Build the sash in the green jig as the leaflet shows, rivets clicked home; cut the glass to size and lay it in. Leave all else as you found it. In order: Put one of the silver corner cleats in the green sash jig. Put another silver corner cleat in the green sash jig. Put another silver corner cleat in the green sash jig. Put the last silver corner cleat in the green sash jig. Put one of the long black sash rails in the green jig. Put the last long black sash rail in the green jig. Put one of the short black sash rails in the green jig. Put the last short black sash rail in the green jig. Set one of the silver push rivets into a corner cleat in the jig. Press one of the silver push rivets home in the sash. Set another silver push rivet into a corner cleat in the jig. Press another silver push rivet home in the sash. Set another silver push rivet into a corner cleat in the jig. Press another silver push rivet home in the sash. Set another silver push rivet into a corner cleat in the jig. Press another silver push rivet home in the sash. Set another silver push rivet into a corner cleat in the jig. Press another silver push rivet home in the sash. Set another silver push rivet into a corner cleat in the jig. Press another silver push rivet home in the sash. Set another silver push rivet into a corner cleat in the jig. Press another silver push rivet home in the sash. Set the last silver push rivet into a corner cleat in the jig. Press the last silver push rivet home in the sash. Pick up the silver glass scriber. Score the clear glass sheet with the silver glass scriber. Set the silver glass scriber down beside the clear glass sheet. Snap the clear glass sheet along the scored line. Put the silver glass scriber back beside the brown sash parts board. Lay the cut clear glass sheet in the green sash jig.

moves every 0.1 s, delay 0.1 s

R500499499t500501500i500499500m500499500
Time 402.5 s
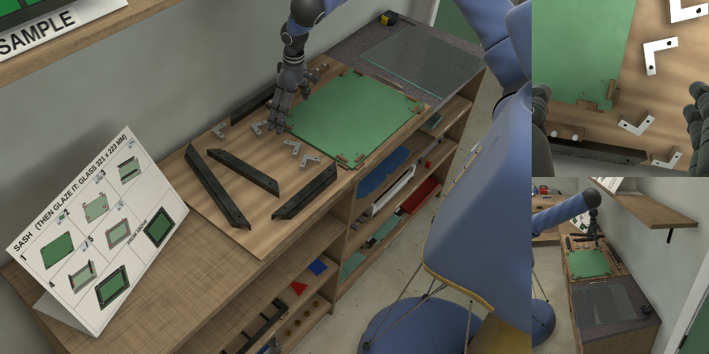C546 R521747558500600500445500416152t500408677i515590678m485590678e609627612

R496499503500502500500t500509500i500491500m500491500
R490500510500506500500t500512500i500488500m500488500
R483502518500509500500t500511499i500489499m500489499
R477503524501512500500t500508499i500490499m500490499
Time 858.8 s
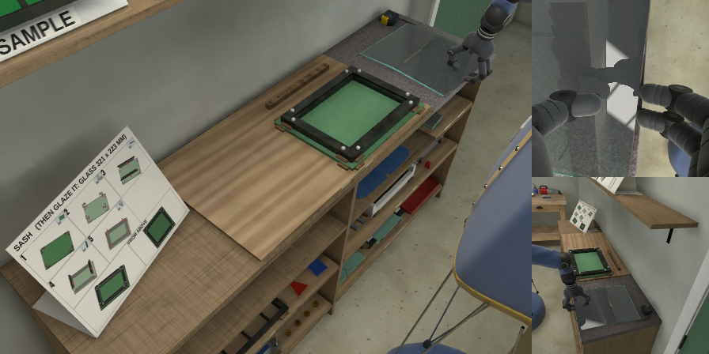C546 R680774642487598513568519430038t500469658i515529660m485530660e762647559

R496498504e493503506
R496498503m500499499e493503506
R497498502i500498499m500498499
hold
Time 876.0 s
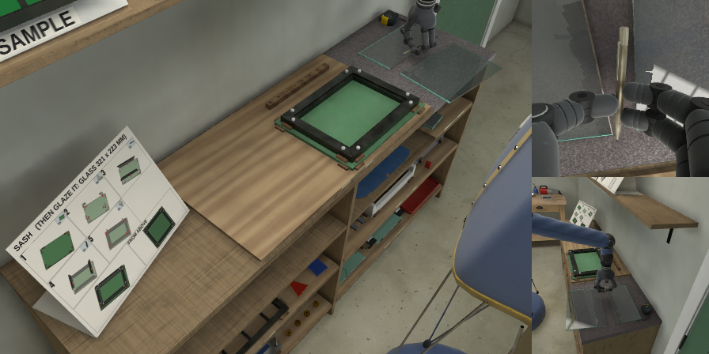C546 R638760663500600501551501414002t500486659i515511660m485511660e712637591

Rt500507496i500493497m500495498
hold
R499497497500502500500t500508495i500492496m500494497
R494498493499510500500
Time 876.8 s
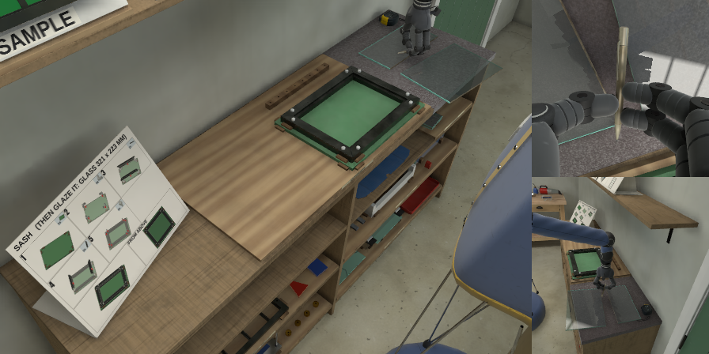C546 R632760657499600499521499402002t500486659i515511661m485511660e710638591

R480498479497533502500
R480498479497533501500
R480499479496533501500
R480499479496533500500
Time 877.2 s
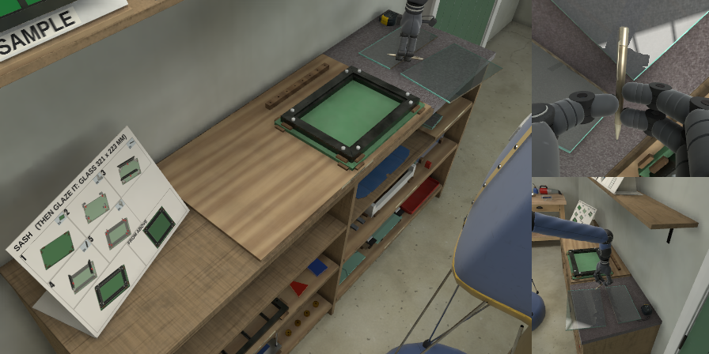C546 R624760650496600496477495403002t500486659i515511661m485511660e709637592

R480500479496532500500
R483507482496526500500
R487515485497519501500
R492520490499510501500e491505503
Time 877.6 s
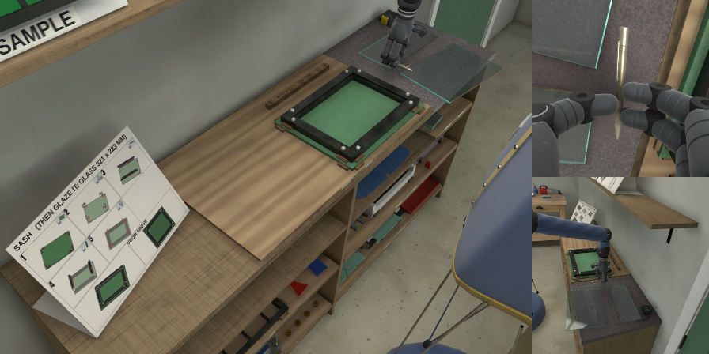C546 R615762641494600493436491424002t500486659i515511661m485511660e706639593

R496520494e489504504
R498516497e491505503
R500514497e493505502
R500510497500500500500
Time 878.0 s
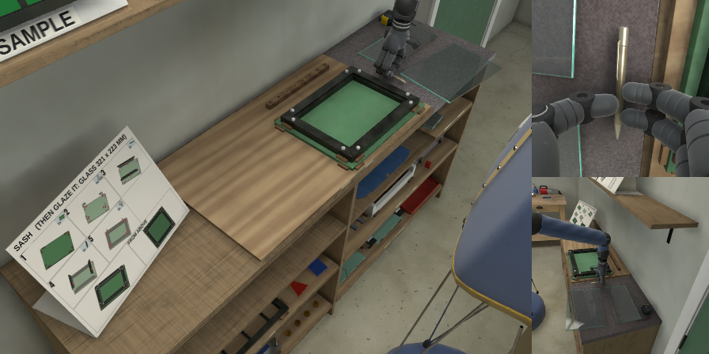C546 R612772639493599492429490430002t500486659i515511661m485511660e703641594

R500505498
hold
hold
Rt500505498i500496498m500497499
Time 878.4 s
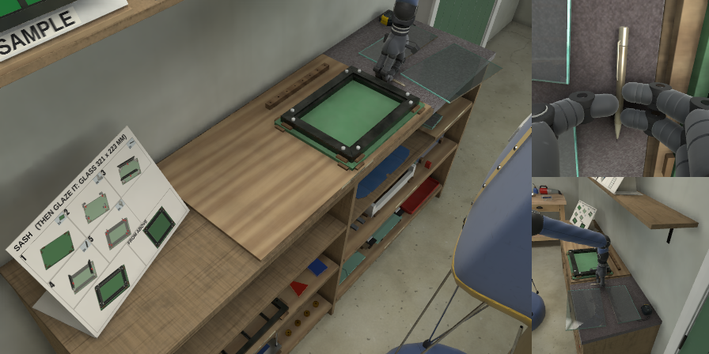C546 R612774639493599492429490430002t500487659i515511660m485511660e702641594

Rt500500499i500499500m500499500
Rt500498500i500501500m500502500
Rt500497500i500503500m500503500
Rt500496500i500505500m500505500
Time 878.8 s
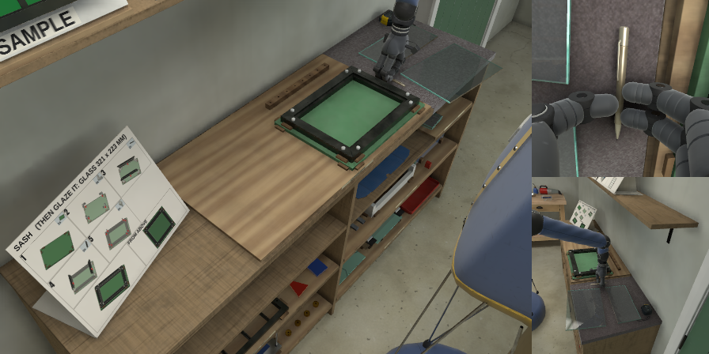C546 R612775639493599492429489430003t500485659i515511660m485512660e702642594

Rt500492500i500510500m500508500
R500498498m500508500
Rt500495501
Rt500497500
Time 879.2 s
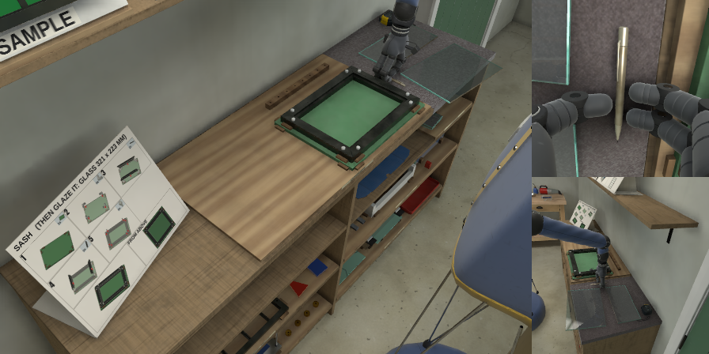C546 R612775639493599492429490430018t500479658i515519660m485519660e702642594

hold
hold
hold
R501494499
R502485499t500499501
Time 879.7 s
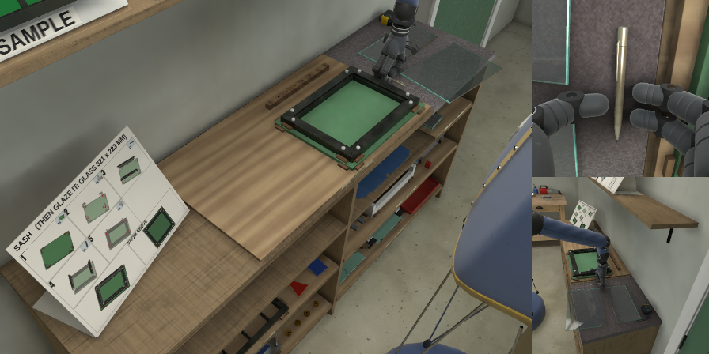C546 R612775638493599492429490430023t500476658i515522660m485522660e702641594

R511480502t500500501
R528482507t500501500
R542485511
R548485513
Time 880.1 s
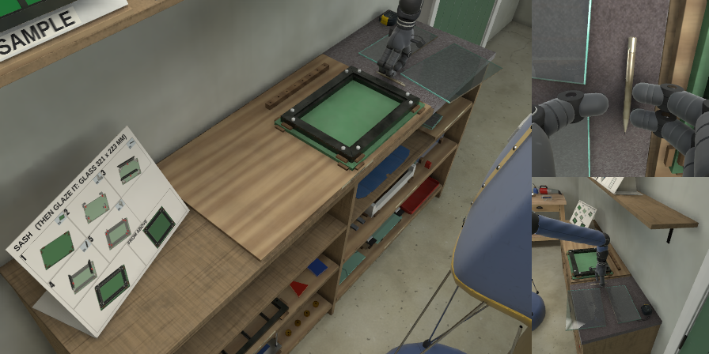C546 R621768641493599492429490430023t500476659i515522660m485522660e712640591

R549485513
R549486513
R549486513
R549486513
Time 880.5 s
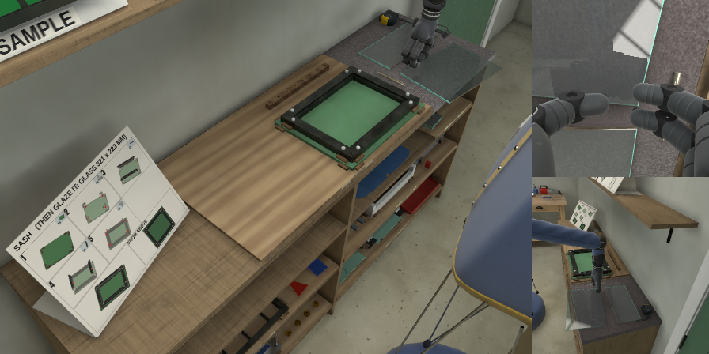C546 R640763646492599492430489430023t500477659i515522660m485522660e723639586

R550486513
R550486513
R550485513
R549485513
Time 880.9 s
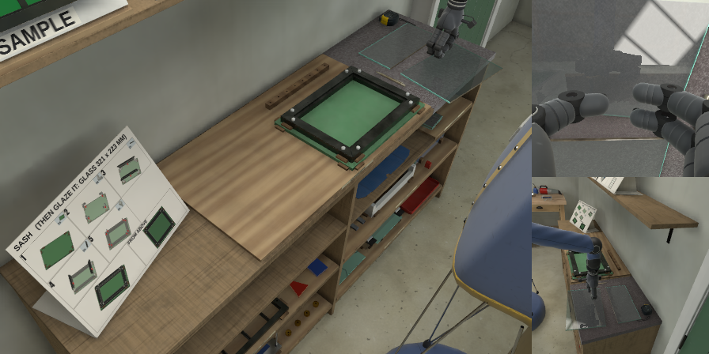C546 R665757653492599492430489430023t500477659i515522660m485522660e738638578

R549486513e512502492
R549486513e510504493
R545487512
R538489510
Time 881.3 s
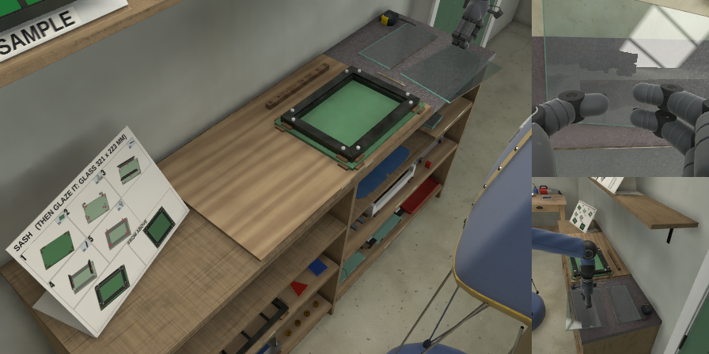C546 R684752659492599492430489430022t500477659i515522660m485522660e744639574

R528491506
R517493503
R509495501
R504497500
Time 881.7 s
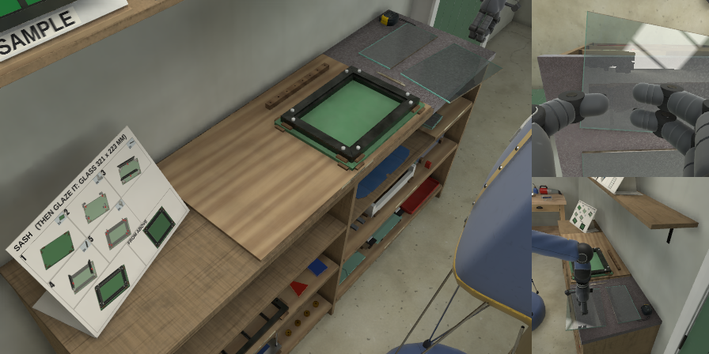C546 R697748662492599492430489430022t500477659i515522660m485522660e747639572

hold
hold
B500501500
B500508498
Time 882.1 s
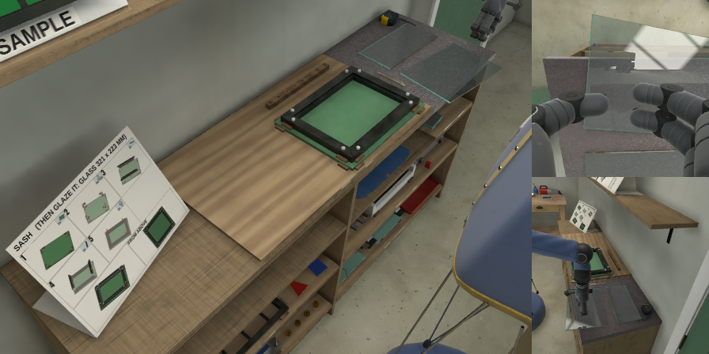C546 R698748662493599492429489430022t500477659i515522660m485522660e747639572

B501522493
B502536489
B502546486
B503553484
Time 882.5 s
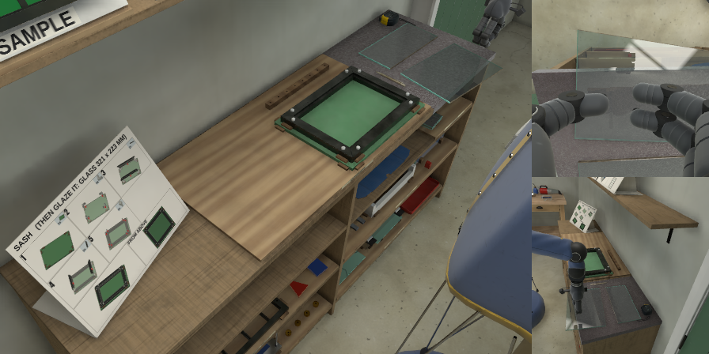C546 R698748649493599492427489432022t500477659i515522660m485522660e745639556

B503556483
B503554483
B502547485
B501536489
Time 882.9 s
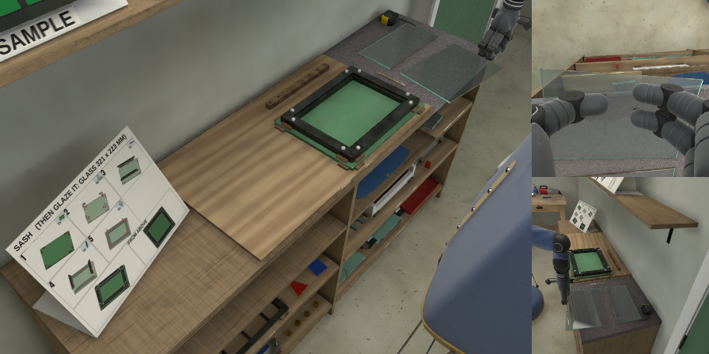C546 R696747629492599493424490435022t500477659i515522660m485522660e739639538

B501523493
hold
hold
hold
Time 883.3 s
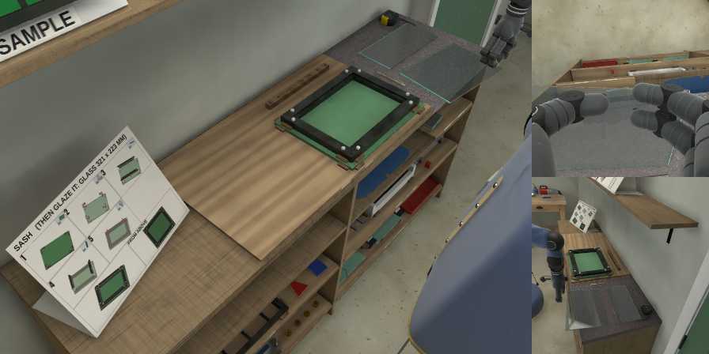C546 R696748622492599493423489437022t500477659i515522660m485522660e736639528

hold
hold
R499495496
R500493498e494495505
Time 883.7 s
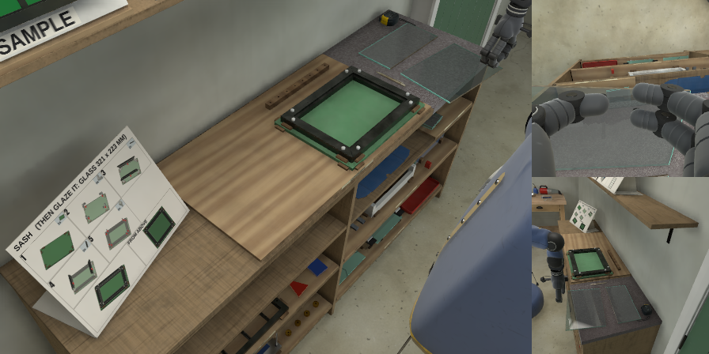C546 R696748622492599493423489437022t500477659i515522660m485522660e736639527

R501488500e493487506
R501481499e494481505
R500475498e495478504
R499469498e496476504
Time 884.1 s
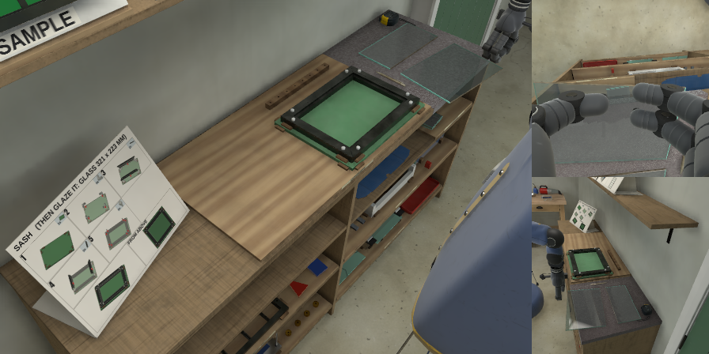C546 R696741622492599493423489437022t500477659i515522660m485522660e736631527

R500473497e495479504
R500477498e494481504
R500478499e494479505
R500478498e494478505
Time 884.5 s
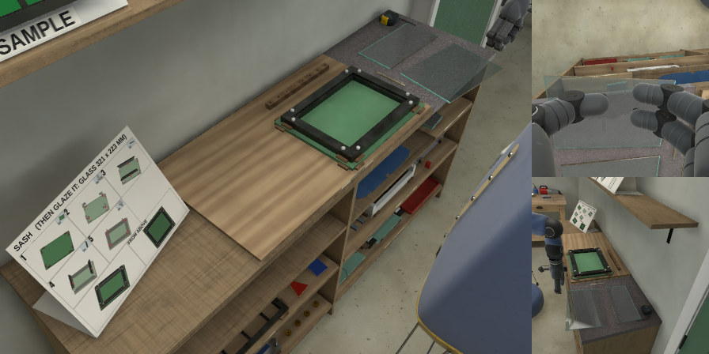C546 R696730622492599493423489437022t500477659i515522660m485522660e736622527

R500477498e495478505
R500479498e494480504
R500479498e494481505
R500480498e494479505
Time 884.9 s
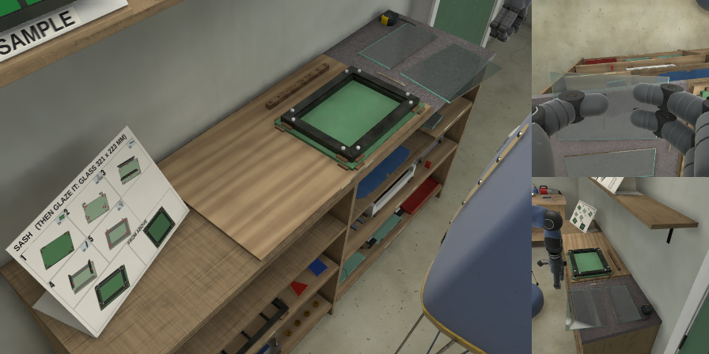C546 R696721622492599493423489437022t500477659i515522660m485522660e736613527

R500486498e494481506
hold
hold
hold
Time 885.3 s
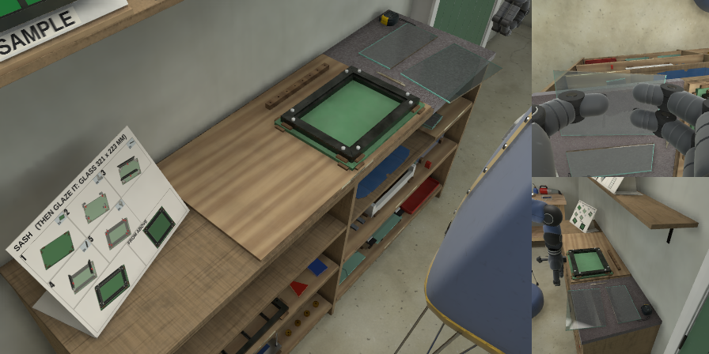C546 R696718622492599493423489437022t500477659i515522660m485522660e736608527

hold
hold
hold
Rt500492508i500508507m500508507
Rt500474518i500529518m500529518
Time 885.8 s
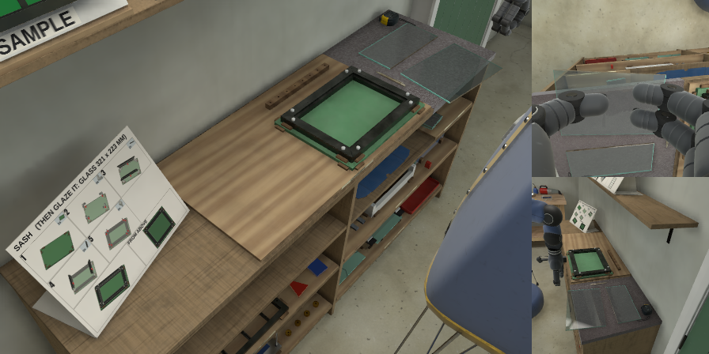C546 R696718622492599493423489437023t500476659i515522661m485522661e736608527

Rt500451519i500547519m500546519
Rt500446510i500553510m500553510
hold
Rt500478496i500521497m500520497
